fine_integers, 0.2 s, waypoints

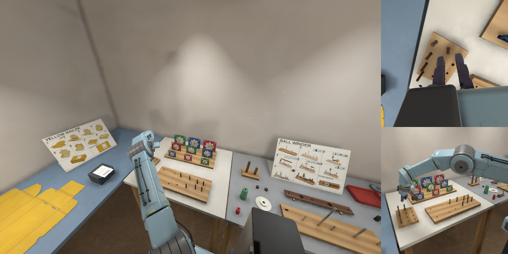R 569 -569 111, 19 -27 -94, -82 -57 0, 20. Base. Camera -28 99 817, 30 -82 -50, -94 -34 0
56877,-56921,11068,26148,-13650,4480,1951,0,0,0

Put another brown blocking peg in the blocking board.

57134,-57040,9468,26124,-13664,4574,1952,7,-3,-2
